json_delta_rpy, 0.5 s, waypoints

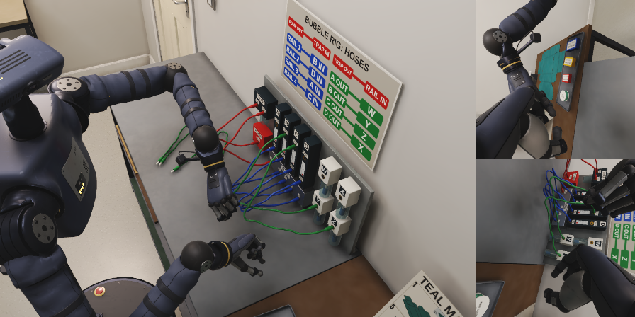R 567 -171 187, 70 -23 -67, 25 96 -7, 12, tips 15 26 124, 15 62 125, 7 44 74, -10 40 66, -22 39 60. L 502 -14 213, 51 -12 -85, 24 97 0, 10, tips 17 -28 106, 18 -62 106, 6 -44 73, -10 -40 65, -21 -39 59. Base. Camera 468 -739 1157, 5 70 -71, 100 -7 0

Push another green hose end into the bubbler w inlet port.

{"right": {"position": {"x": -79.0, "y": 7.5, "z": -11.2}, "rotation": {"roll": 3.4, "pitch": -0.7, "yaw": -8.6}, "grip": 0.12, "thumb": {"thumb_x": -0.1, "thumb_y": 2.6, "thumb_z": 0.5}, "index": {"index_x": 0.0, "index_y": 3.0, "index_z": 0.9}, "middle": {"middle_x": 0.0, "middle_y": -0.1, "middle_z": -0.5}, "ring": {"ring_x": 0.0, "ring_y": -0.2, "ring_z": 0.6}, "little": {"little_x": 0.2, "little_y": 0.0, "little_z": 0.0}}, "left": {"position": {"x": -39.7, "y": 43.3, "z": -8.5}, "rotation": {"roll": 1.8, "pitch": 8.4, "yaw": -19.7}, "grip": 0.11, "thumb": {"thumb_x": 0.0, "thumb_y": -0.7, "thumb_z": 0.5}, "index": {"index_x": -0.8, "index_y": -3.4, "index_z": 1.8}, "middle": {"middle_x": 0.3, "middle_y": -0.1, "middle_z": 1.5}, "ring": {"ring_x": -0.1, "ring_y": 0.4, "ring_z": 0.8}, "little": {"little_x": -0.4, "little_y": 0.6, "little_z": 1.3}}, "base": {"forward": 0.3, "left": 0.0, "turn_left": 0.1}}
